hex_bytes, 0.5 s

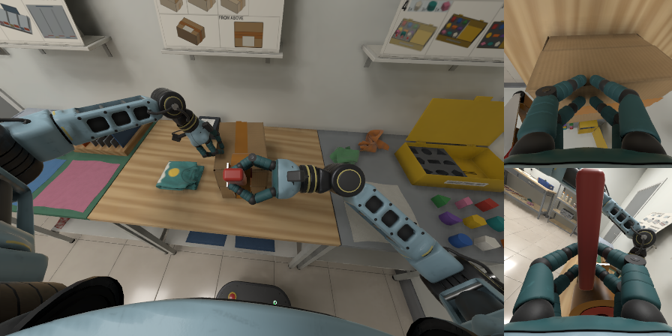R -34 302 209, -100 4 3, 0 -53 85, 15, tips 19 -16 130, 19 15 131, -19 14 131, -19 -18 131. L -127 437 429, 40 91 14, -4 -13 99, 4, tips 18 10 131, 19 -10 131, -19 -11 131, -19 10 131. Base. Head 6 52. Camera 641, 0 78 62, 100 0 0

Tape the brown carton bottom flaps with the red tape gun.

89281553B89F7967D0FFB800800800800800800800800800800800800800800800800800800F6C800800800800800800800815800800800800800800800800800
